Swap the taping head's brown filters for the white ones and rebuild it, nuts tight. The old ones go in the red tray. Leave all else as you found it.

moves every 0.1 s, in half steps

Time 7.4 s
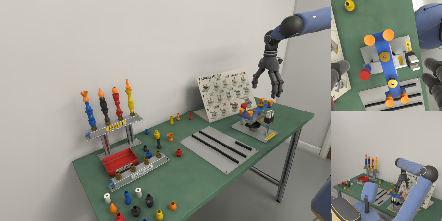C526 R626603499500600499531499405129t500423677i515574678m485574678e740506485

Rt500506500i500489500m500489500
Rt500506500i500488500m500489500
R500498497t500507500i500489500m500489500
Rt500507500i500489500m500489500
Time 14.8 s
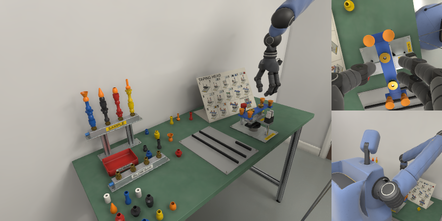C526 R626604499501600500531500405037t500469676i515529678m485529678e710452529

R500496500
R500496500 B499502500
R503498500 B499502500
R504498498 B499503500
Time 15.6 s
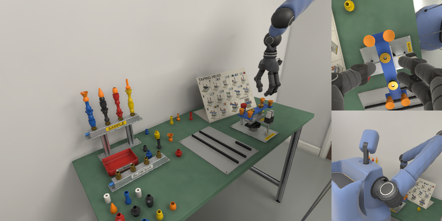C526 R626604499501600500531500405037t500469676i515529678m485529678e710452528

R506496503 B499504500
R506496503 B499505500
R507498504 B498505500
R507498504 B498505500
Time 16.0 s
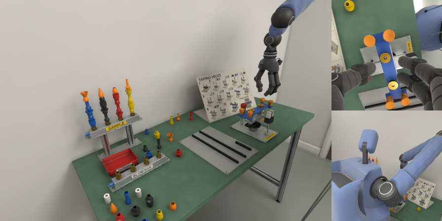C526 R626604500501600500531500405037t500469676i515529678m485529678e710452527

R509498505 B498506500
R509498505 B498507500
R509498505 B498507500
R510498507 B498507500
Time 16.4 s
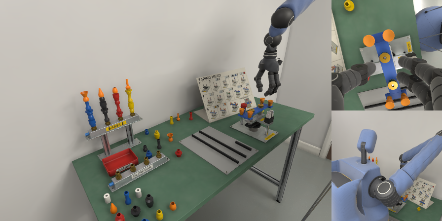C526 R626603499501600500531500405037t500469676i515529678m485529678e711452526

R512498508 B498507500
R512498508 B498508500
R512498508 B498508500
R512498508 B497508500
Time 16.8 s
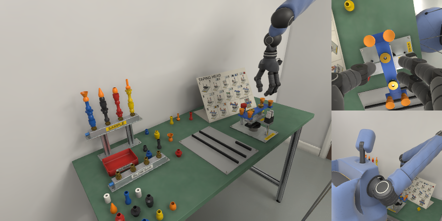C526 R626604500500600500531500405037t500469676i515529678m485529678e711453525

R513498509 B497509500
R515498508 B497509500
R513498509e516498506 B497509500
R515498511 B497510500
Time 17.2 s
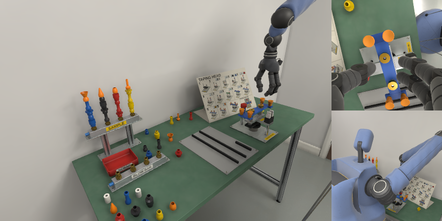C526 R626604499501600500531500405037t500469676i515529678m485529678e712452523

R515496511 B497511500
R515498511 B497511500
R516498512 B497510500
R516498512 B497511500
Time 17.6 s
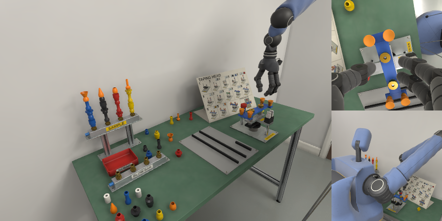C526 R626604500501600500531500405037t500469676i515529678m485529678e712452521

R519498512 B497511500
R517498511 B496512500
R518498513 B496512500
R518496513e524500503 B496512500
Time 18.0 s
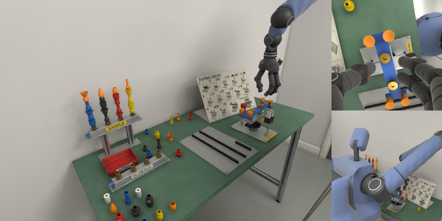C526 R626604500500600500531500405037t500469676i515529678m485529678e713453519

R520498513e523498502 B496512500
R520498513 B496513500
R519498515 B496513500
R519498515 B496513500
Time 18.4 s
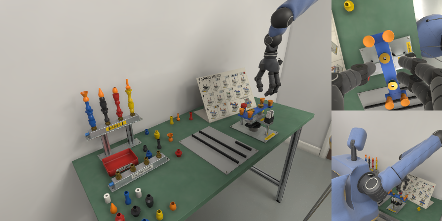C526 R626604499500600500531500405037t500469676i515529678m485529678e713452516

R521498516 B496514500
R521496516 B496514500
R521496516 B496514500
R522498515 B496514501
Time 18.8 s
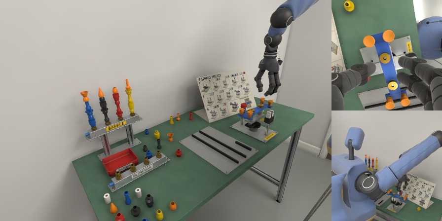C526 R626603500500600500531500405037t500469676i515529678m485529678e714453512

R522498517e526500502 B496515501
R522498517 B496515500
R521498516 B495515500
R523498516 B495515500
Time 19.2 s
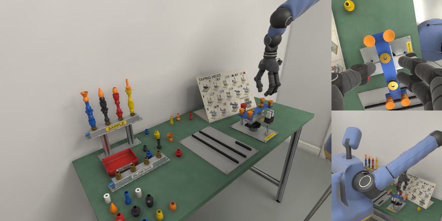C526 R626604500500600500531500405037t500469676i515529678m485529678e714452508

R525496517 B496515500
R524496519 B496516500
R524500519 B495516500
R522498517e527502500 B495516500
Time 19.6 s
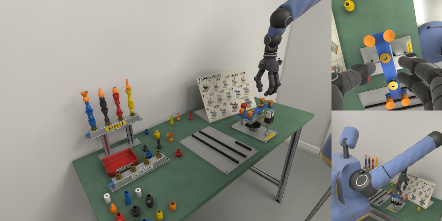C526 R626604500500600500531500405037t500469676i515529678m485529678e715453504

R525496517e528500499 B495516500
R525496517e530502500 B495516500
R526498519e531506501 B495516500
R525498520500500500500e531506501 B495516500
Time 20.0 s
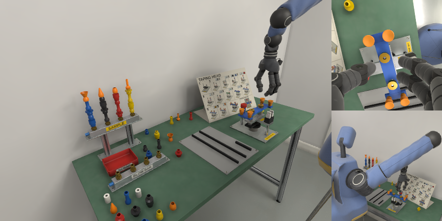C526 R626603500500600500531500405037t500469676i515529678m485529678e716453499

R525498520 B495517500
R525498520 B495517500
R524498519 B495517500
R525498517 B495517500
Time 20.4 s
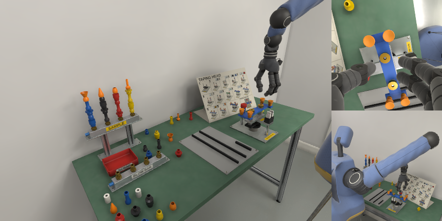C526 R626604500500600499531499405037t500469676i515529678m485529678e716454494

R526498519 B495517500
R526496521e527504497 B495517500
R526496521e524502497 B495517500
R525498520e525504499 B495517500
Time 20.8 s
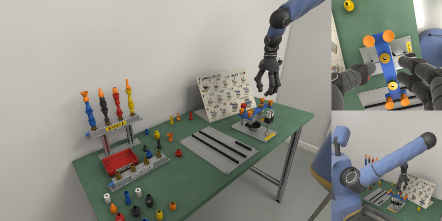C526 R626604500500600499531499405037t500469676i515529678m485529678e716454488

R525498520 B495518500
R528498520 B494518500
R528496520 B494517500
R528496520 B495517500
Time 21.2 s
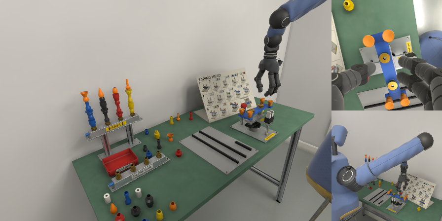C526 R626604500500600499531499405037t500469676i515529678m485529678e716455483

R526498521 B495518500
R526498521e520504496 B495518500
R525498520 B495517500
R525496520 B495517500
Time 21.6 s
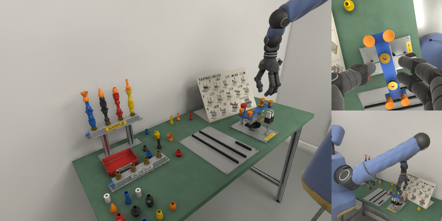C526 R626604500500600499531499405037t500469676i515529678m485529678e715456477

R528498520 B494518500
R528496520 B494518500
R526496519 B495517500
R525496520 B495517500
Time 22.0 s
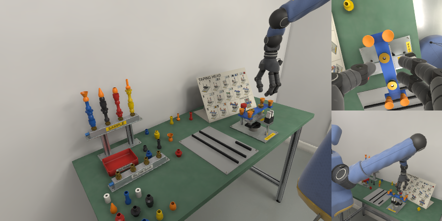C526 R626603500500600500531500405037t500469676i515529678m485529678e714457471

R525498523e517504496 B495518500
R526498521 B495518501
R526498519 B495517500
R526498519 B495517500
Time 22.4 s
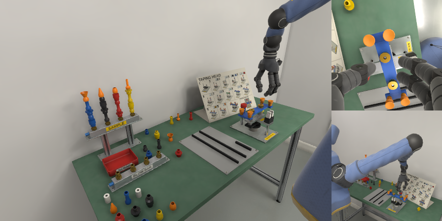C526 R626604500500600500531499405037t500469676i515529678m485529678e712458465

R528496520 B495517500
R525496520 B494517500
R525498520e523518502 B494517500
R526498519e527522503 B495517500
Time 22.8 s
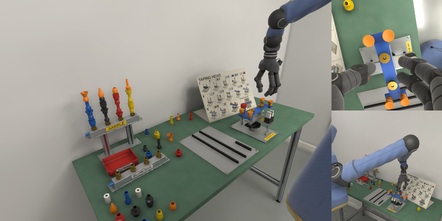C526 R626604500500600499531499405037t500469676i515529678m485529678e711459459

R525496520e526520502 B495517500
R524498519e521518500 B495517500
R524498519e521518500 B495516500
R525496520e521518500 B495516500
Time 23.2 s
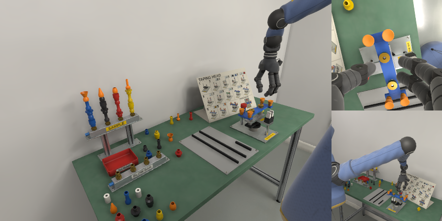C526 R626604500500600500531500405037t500469676i515529678m485529678e710463454

R526496519e518516501 B495516500
R525498517e518516501 B496516500
R524498519e516516501 B496516500
R524498519e516516501 B495516500
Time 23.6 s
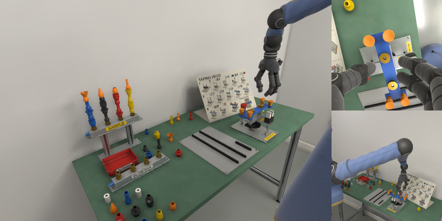C526 R626603500500600500531500405037t500469676i515529678m485529678e709465449

R523496516e518516501 B495516500
R523496516e516516501 B495515500
R522498517e511516502 B495515500
R522498517e513516501 B496515501
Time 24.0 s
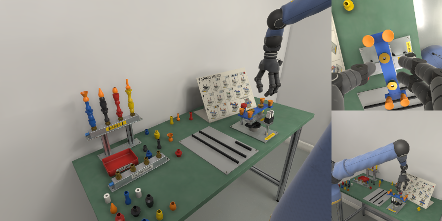C526 R626604500500600500531499405037t500469676i515529678m485529678e707468444

R522496517e513514501 B496515500
R522496517e513514501 B496515500
R521496516e513514501 B496514500
R521496516 B496514500
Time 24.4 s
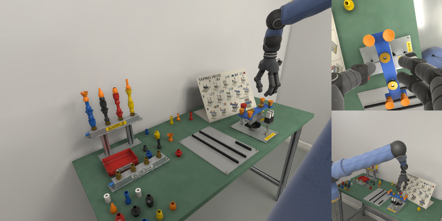C526 R626604500500600500532500405037t500469676i515529678m485529678e705470439

R521496516 B495514500
R522496515 B495514500
R520496513 B496513500
R519498515 B496513500
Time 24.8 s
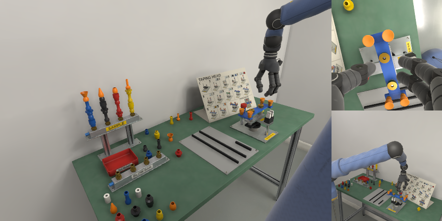C526 R626603500500600500532500405037t500469676i515529678m485529678e702471435

R518498516e510518504 B496513500
R518498513 B496513500
R518496513 B497512500
R519496512 B497512500
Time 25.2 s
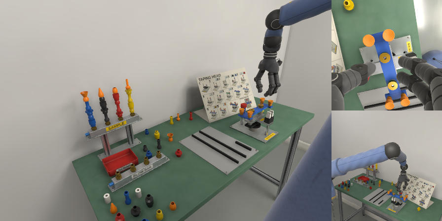C526 R626604500500600500532500405037t500469676i515529678m485529678e700473431

R519496512 B496512500
R516496512 B496511500
R516496512 B497511500
R516498512 B497511500
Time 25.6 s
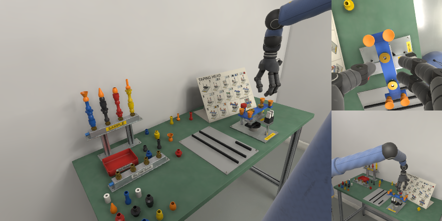C526 R626603500500600500532500405037t500469676i515529678m485529678e697474427

R515498511e507516504 B497510500
R515496511 B497510500
R515496511 B497510500
R513496509 B497509500
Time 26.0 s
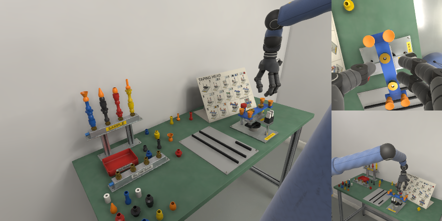C526 R626604500500600500531500405037t500469676i515529678m485529678e695476424

R512496508 B497509500
R513498509 B497509500
R512496508 B498509500
R512496508 B498508500
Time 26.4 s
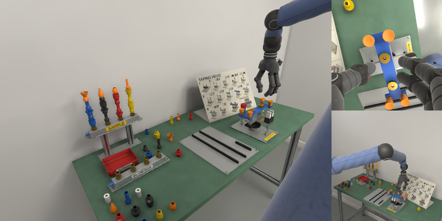C526 R626604500500600500531500405037t500469676i515529678m485529678e692476422

R512496508 B498508500
R512498505 B498507501
R509496505 B498507500
R509496505 B498507500
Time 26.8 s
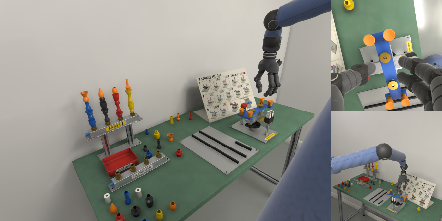C526 R626604500500600500532500405037t500469676i515529678m485529678e690477420

R509496505e502514504 B498506500
R509496505 B498506500
R509498505 B498506500
R507496504 B498505500
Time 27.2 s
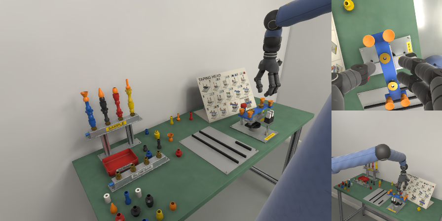C526 R626604500500600500532500405037t500469676i515529678m485529678e689478418

R506496503 B498504500
R506496503 B499504500
R506496503 B499504500
R503496503 B499504500
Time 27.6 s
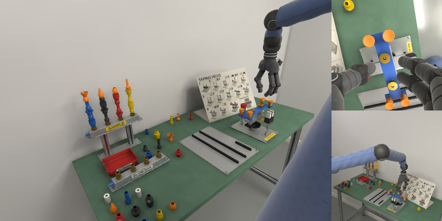C526 R626604500500600500532500405037t500469676i515529678m485529678e688478417

R503496500 B499504500
R503496500 B499503500
R503496500 B499502500
R503496500 B499502500
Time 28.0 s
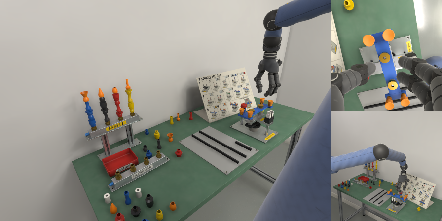C526 R626604500500600500532500405037t500469676i515529678m485529678e687478416

hold
B500501500
R499496499
R500496500 B500501500
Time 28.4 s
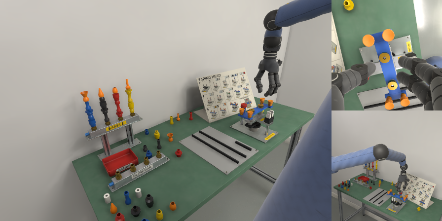C526 R626604500500600500532500405037t500469676i515529678m485529678e686478416

hold
hold
R496514499500514500500e502532513
R494534500500530500500e509560519
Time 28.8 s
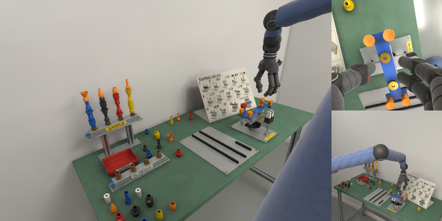C526 R625604500500600500528500404037t500469676i515529678m485529678e686480416

R496548502500536500500e511568521
R496548502500536500500e512566516
R497546500501530499500e511566515
R497544497503524500500e506558514
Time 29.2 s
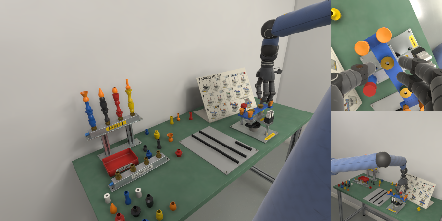C526 R625616501501600499503499400037t500469676i515529678m485529678e689494420

R497540497501514501500e503546511
R497532497e502540510
R500518497e498526509
R500504497e499514504
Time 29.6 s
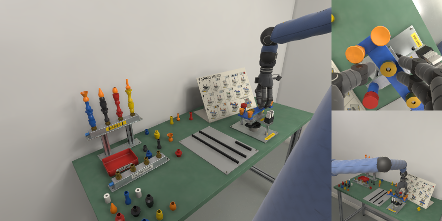C526 R625623502500600500497500400037t500469676i515529678m485529678e690501421

hold
R498496496
hold
hold
Rt500504500i500495500m500495500
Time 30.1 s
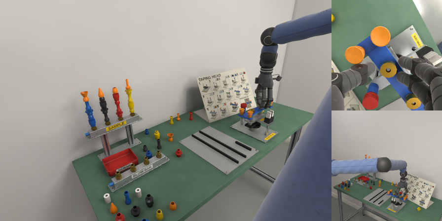C526 R625623502500600500497500400037t500469676i515529678m485529678e690501421

hold
Rt500504500i500495500m500495500
Rt500504500i500495500m500495500
Rt500504500i500495500m500495500
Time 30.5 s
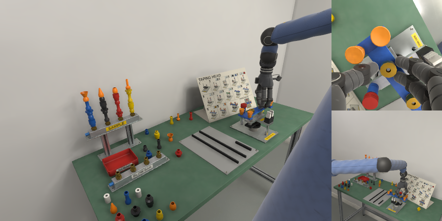C526 R625623502500600500497500400026t500475676i515523678m485523678e690501421

Rt500504500i500495500m500495500
Rt500504500i500495500m500499500
Rt500504501i500495500
Rt500510497i500492497m500491497
Rt500520491i500485493m500482493
Rt500520490i500484493m500481493
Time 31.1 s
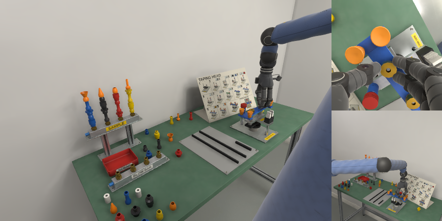C526 R625623502500600500497500400018t500479676i515518678m485521678e690501421

Rt500520490i500485494m500481493
R498494496500494500500t500523489i500483493m500479492
R498494496500482500500t500525488i500481492m500477491
R497494497500474500500t500527486i500480491m500476490
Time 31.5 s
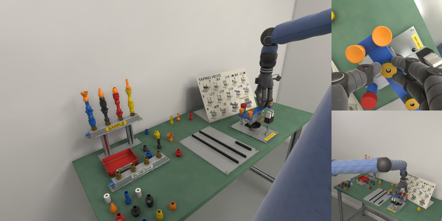C526 R625623502500600500503500400016t500480676i515517677m485520678e690501421

R497494497501472499500t500523489i500484493m500480492
R498494496501470499500
R498494496500470500500t500523489i500483493m500480492
R498494496500470500500t500524489m500479492e499514504
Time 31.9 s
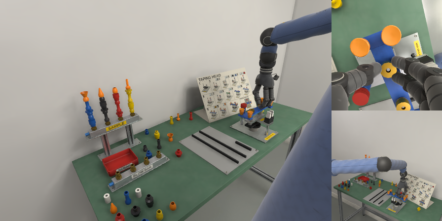C526 R624623502500600500524500403016t500480675i515517677m485519678e690500421

R498494496501470501500t500527487i500481492m500477490
R498494496501478501500
R498494496500490500500
hold
